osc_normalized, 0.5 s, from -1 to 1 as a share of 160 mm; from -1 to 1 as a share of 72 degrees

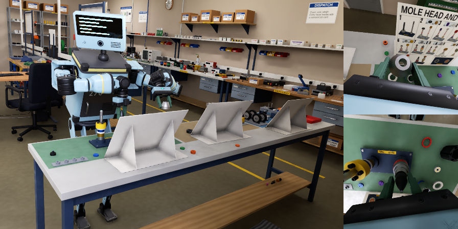R 429 -17 977, 0 0 -100, -32 95 0, 36. L 570 199 1063, 67 -11 -74, -15 -99 0, 57. Base. Camera 1902 -775 1438, -77 59 -25, 59 80 9

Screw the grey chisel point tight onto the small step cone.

[0.000, 0.000, 0.000, 0.000, 0.000, 0.004, 0.99, 0.000, 0.000, 0.000, 0.000, 0.000, 0.000, 0.14, 0.000, 0.000, 0.000]
